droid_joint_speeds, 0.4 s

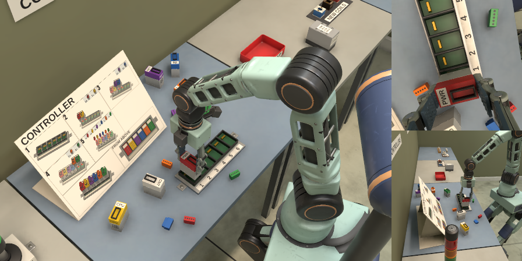R joints -20 10 -33 127 7 45 91, 380 -70 101, 1 -1 -100, -95 32 -1, 57. Torso joints 239. Base. Camera 101 604 1167, 23 -58 -79, -93 -37 0

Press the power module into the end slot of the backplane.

[0.05, 0.11, 0.03, 0.04, 0.10, -0.12, -0.09, 0.66, 0.000, 0.000, 0.000, 0.000]
